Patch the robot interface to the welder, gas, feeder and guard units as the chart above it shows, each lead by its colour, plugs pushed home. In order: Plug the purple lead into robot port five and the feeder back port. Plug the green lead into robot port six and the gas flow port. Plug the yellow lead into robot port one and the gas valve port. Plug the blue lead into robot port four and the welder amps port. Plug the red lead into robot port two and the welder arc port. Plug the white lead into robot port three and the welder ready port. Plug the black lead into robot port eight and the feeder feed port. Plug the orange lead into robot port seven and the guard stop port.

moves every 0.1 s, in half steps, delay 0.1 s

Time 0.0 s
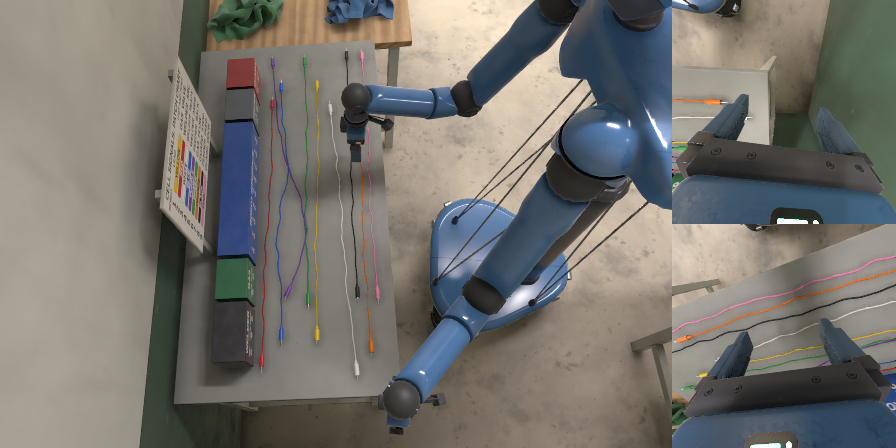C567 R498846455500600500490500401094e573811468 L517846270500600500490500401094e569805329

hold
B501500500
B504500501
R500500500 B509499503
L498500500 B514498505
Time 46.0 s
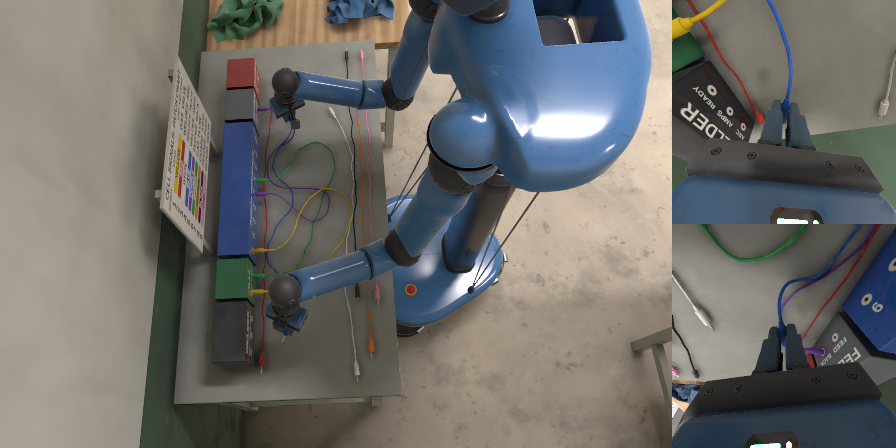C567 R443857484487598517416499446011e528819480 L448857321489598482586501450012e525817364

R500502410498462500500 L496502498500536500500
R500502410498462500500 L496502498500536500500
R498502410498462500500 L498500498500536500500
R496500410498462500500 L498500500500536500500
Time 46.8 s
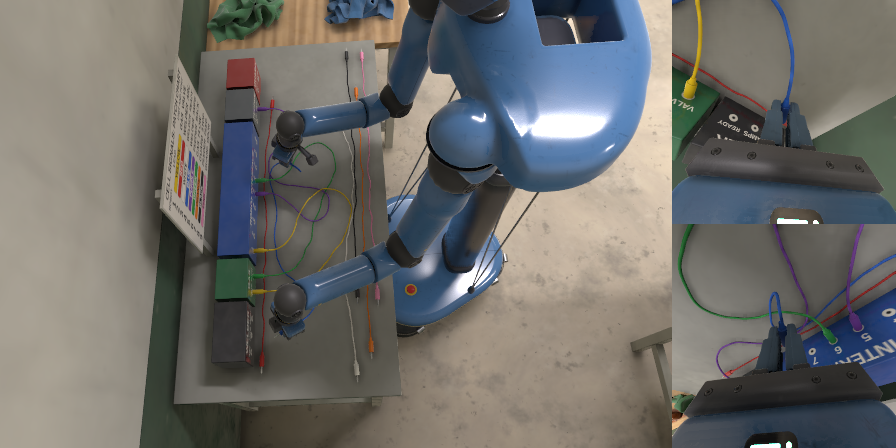C567 R442858444480598506460498408011e524818472 L446858320481598491546500411012e526817362

R493506416498464500500 L492504497500534500500
R485510421498466500500 L486510497500532500500
R476516430498470498500 L476516498500530500500
R468520439498472500500 L468520499500528502500
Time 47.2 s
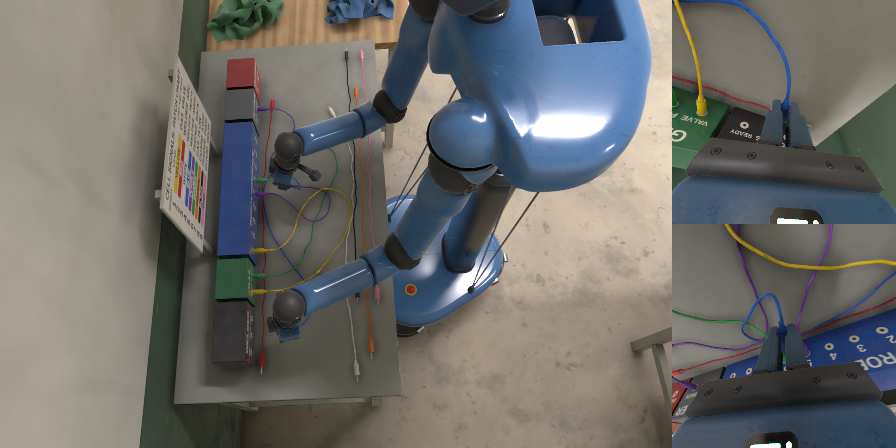C567 R440860426479598500486497401011e518816466 L443860320480598496521500402012e523816360

R464524453498478500500 L462524499500522502500
R467524465498484500500 L462524499500516500500
R476516480498490500500 L472518498500512500500
R485508491 L486510499
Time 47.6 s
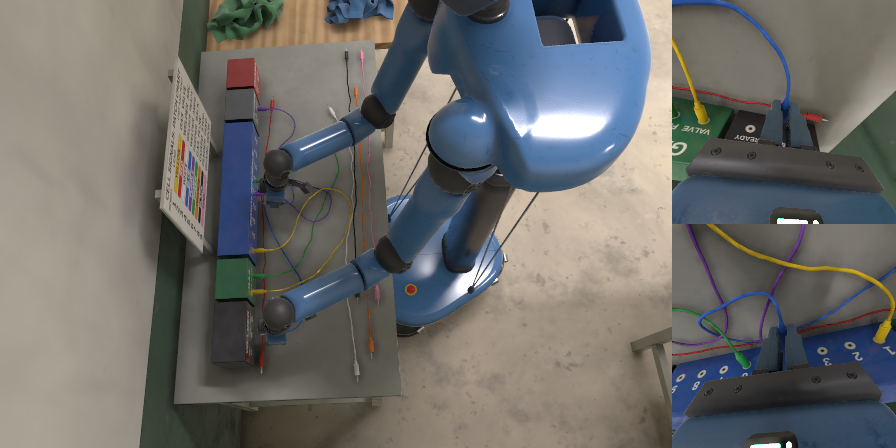C567 R432865416480598496501497400011e511812461 L435865319479598500505501400012e517814358

R494504497 L494502501
R498500498
L500500500500502500500
R500500500500498500500
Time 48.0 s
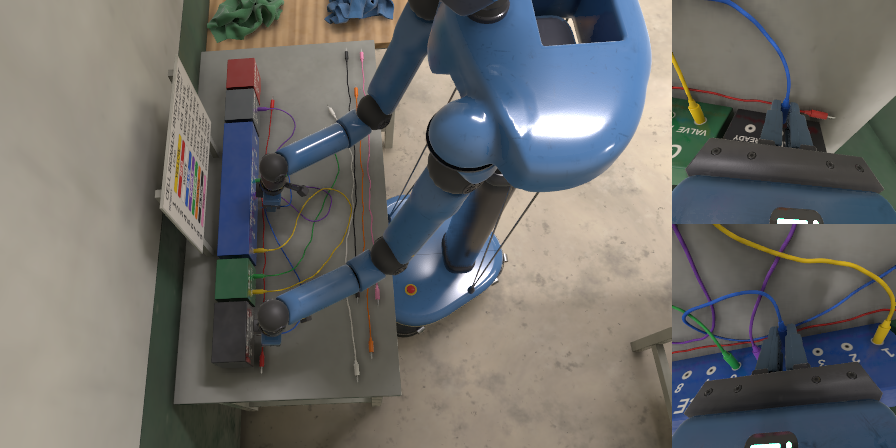C567 R431866415480598496502496400011e510812460 L434866319479598500504501400012e517814357

hold
hold
R494498501 L494498501498500500500
R486498499500502502500 L486498499
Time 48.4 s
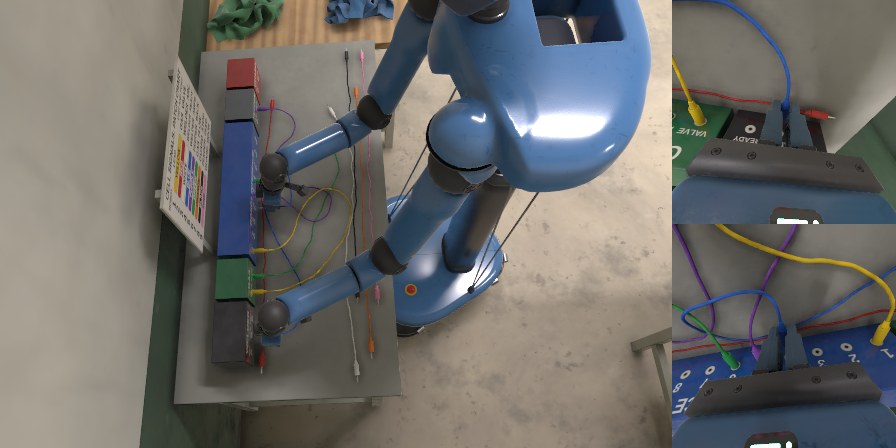C567 R430866415480598496503496400011e509812460 L433866319479598500503500400012e516814357

R482500500 L484498499
R482500500 L484500499
R482498500 L480500500
R480498500 L478498500
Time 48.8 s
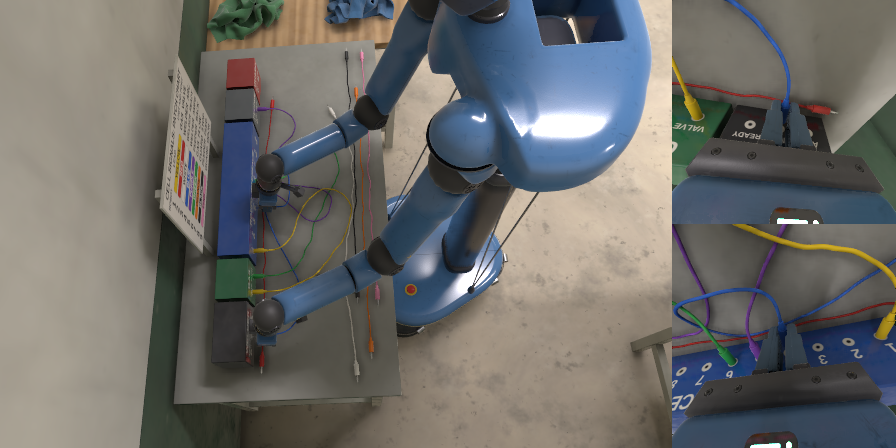C567 R426866415480598496502496400011e506810459 L430866319479598499503500400012e513812356

R474500498 L470498499
R466500499 L466500499
R468500499 L468500499
R468500499 L468500499498500502500
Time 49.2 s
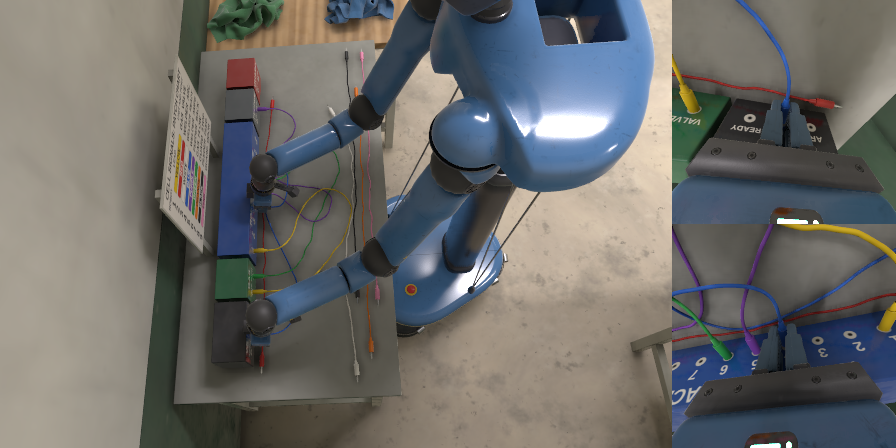C567 R423866415481598496503497400011e502807457 L426866319480598499503500400012e509810355

R474500498 L474500498
hold
hold
R484500499 L486500499
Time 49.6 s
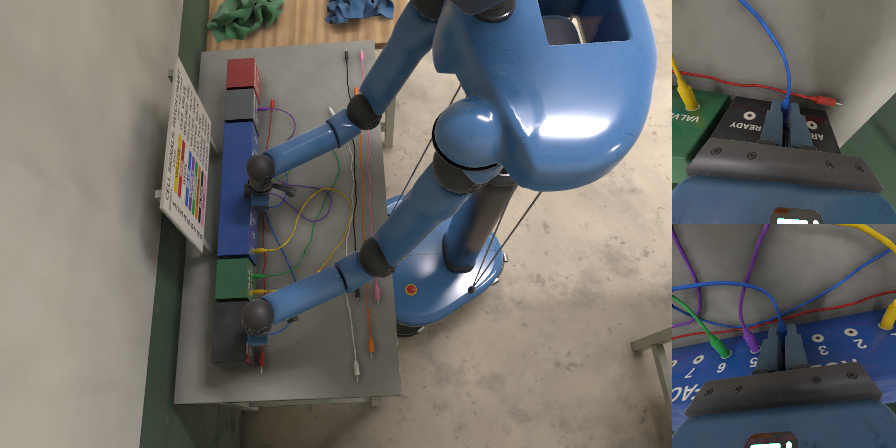C567 R423866415481598496503497400011e501807457 L426866319481598499503500400012e508810354

R494500499 L496500500
R502500500 L502500500
R506500501 L506500501
hold
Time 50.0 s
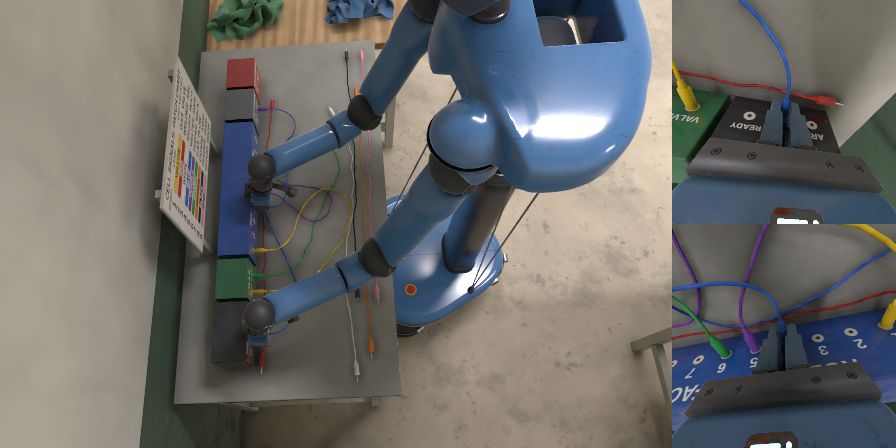C567 R423866415480598496503496400011e504809458 L426866319479598499503499400012e510811355

L504500502
hold
hold
R506500501500500500516 L506500501502500498515
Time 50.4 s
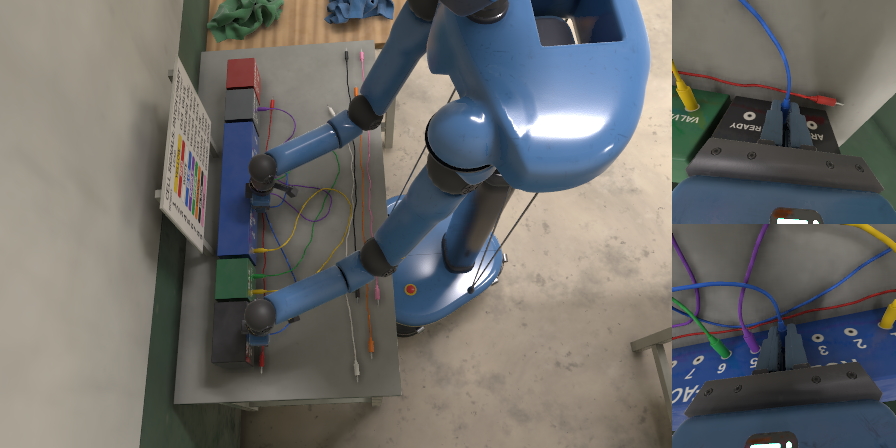C567 R423866415479598496502496400011e504809458 L426866319479598499503499400012e510811356

hold
L506500501
L506500501500500500500
hold
